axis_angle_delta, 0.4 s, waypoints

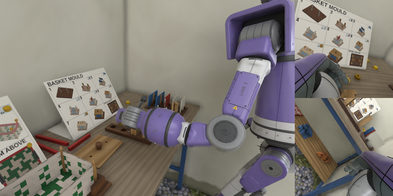R 96 -201 769, 31 -18 -93, 80 58 15, 96, tips 15 -12 123, 21 106 124, 4 106 125, -13 107 122. L 412 391 919, 33 -75 -58, -91 -41 0, 39, tips 15 -20 124, 24 -73 126, 6 -73 125, -10 -40 66. Base. Camera -193 823 1303, 71 -61 -36, -64 -77 4

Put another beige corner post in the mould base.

right position: 0.0 0.0 0.0; thumb: 0.0 0.0 0.0; index: 0.0 0.0 0.0; ring: 0.0 0.0 0.0
left position: 0.7 -1.6 -2.2; rotation: 0.00 0.07 1.00 0.5; gripper: 3.9; thumb: 0.0 0.1 0.0; index: 0.0 0.0 0.0; ring: 0.0 0.0 -0.1
base: 0.0 0.0 0.0
